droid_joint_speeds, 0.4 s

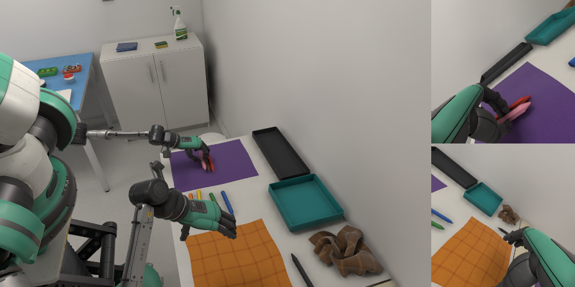R joints 54 50 -44 134 41 -98 60, 444 -143 204, 0 0 -100, 100 0 0, 96, tips 15 -12 123, 21 106 124, 4 106 125, -13 107 122, -28 104 102. L joints -4 47 -5 115 17 -43 33, 509 316 32, 31 0 -95, -95 0 -31, 10, tips 15 -35 124, 23 -61 125, 7 -61 125, -10 -41 59, -22 -41 54. Torso joints 237. Base. Camera 403 -542 802, 15 77 -63, 97 -24 -5

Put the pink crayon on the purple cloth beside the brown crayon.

[0.00, 0.00, 0.00, 0.00, 0.00, 0.00, 0.00, 0.00, 0.000, 0.000, 0.000, 0.000, 0.000, 0.000, 0.000, 0.000, 0.000, 0.000, 0.000, 0.000, 0.000, 0.000, 0.000, -0.01, -0.02, -0.01, -0.03, -0.02, 0.03, 0.00, 1.00, 0.004, -0.002, 0.000, 0.000, 0.000, 0.000, 0.000, 0.000, 0.000, 0.000, 0.000, 0.000, 0.000, 0.000, 0.000, 0.000, 0.000, 0.000, 0.000]
